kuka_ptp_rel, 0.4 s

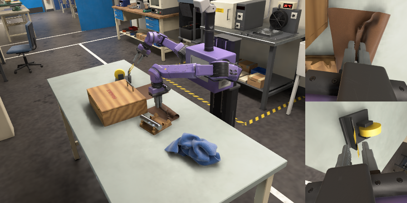R joints 151 80 60 133 -60 -116 19, 447 -335 1039, 57 -25 -79, 72 -31 62, 25. L joints 120 33 65 89 -35 -100 -8, 539 145 922, 1 0 -100, -100 -3 -1, 10. Torso joints 625. Base. Camera 1118 1264 1644, -38 -79 -48, -88 47 -8

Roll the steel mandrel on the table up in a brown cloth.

L: PTP_REL {A1 0.95, A2 0.78, A3 -0.21, A4 1.69, A5 0.31, A6 -0.02, A7 0.73}
L: GRIP(9.8)
